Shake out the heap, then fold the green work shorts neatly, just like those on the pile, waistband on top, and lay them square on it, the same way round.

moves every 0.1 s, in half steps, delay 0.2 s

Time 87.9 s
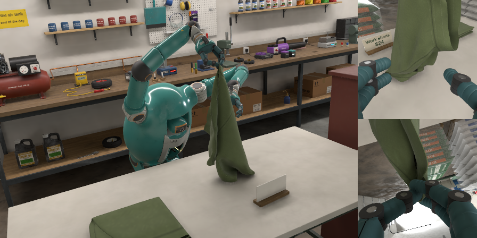C520 R541565590540561432591480535000t500498642i512499643m488508646e459567602 L557636640477537410403500525069t500544645i512458647m488457647e594610763

L467490471514488497500t500499500m500501500e532518427
L462486463514486497500e536520411
L466490465516486498500
L466490468516486498500i500501500
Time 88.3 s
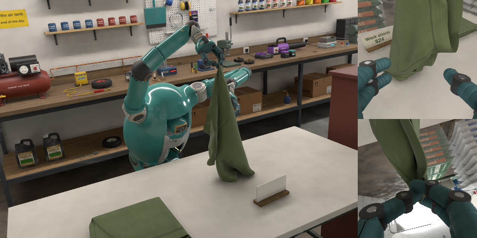C520 R541565590540561432591480535000t500498642i512499643m488508646e459566602 L552635635483544412402500518068t500543645i512458647m488458647e599613751

L467494471514486497500t500499500
L468496472514486497500t500496500i500503500m500503500
L468498472514484497500t500499500i500500499m500501500
L466502475513482499500t500495500i500504500m500504500
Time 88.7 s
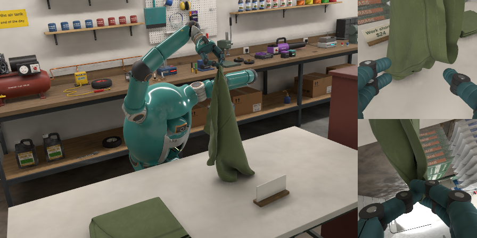C520 R541565590540561432591480535000t500498642i512499643m488508646e459566602 L546633629492553415400499509067t500543645i512458647m488458647e602613734

L463506480509478501500t500501500i500501500m500501500
L460508485507474500500t500501500
L456512490506474499500t500501500
L457516493504476501500e455472412
